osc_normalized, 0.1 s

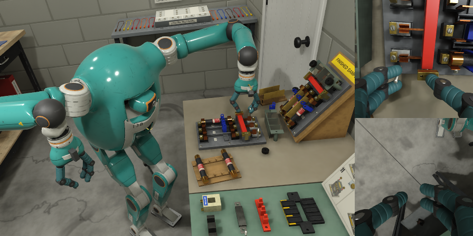R 329 -406 172, 0 0 -100, -5 100 0, 17, tips 0 -17 145, 12 16 146, -12 16 147. L 456 275 68, -1 -2 -100, -74 -68 2, 33, tips 0 25 145, 12 -25 147, -12 -24 147. Base. Camera 964 -596 772, -59 56 -59, 74 66 -11

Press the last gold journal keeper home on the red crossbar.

[0.000, 0.000, 0.000, 0.000, 0.000, 0.000, 0.74, 0.000, 0.000, 0.000, 0.000, 0.000, 0.000, 0.000, 0.000, 0.000, 0.000, -0.004, 0.018, 0.000, 0.000, 0.000, 0.49, 0.000, 0.000, 0.000, 0.000, 0.000, 0.000, 0.000, 0.000, 0.000, 0.000, 0.000, 0.000]
